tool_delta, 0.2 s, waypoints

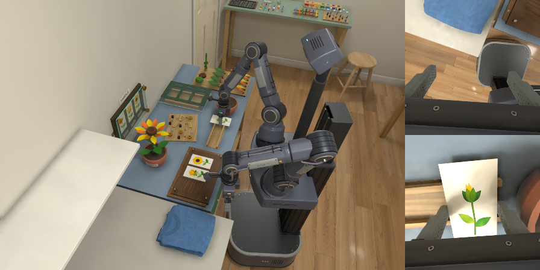R 154 1303 1393, 0 100 0, 28 0 96, 75. L 125 1081 687, 0 100 0, 4 0 100, 110. Base. Camera 1335, 2 72 69, 100 -2 0

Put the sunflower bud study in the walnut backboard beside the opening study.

R501497465500500500497 L500500500500500500500 B500500500
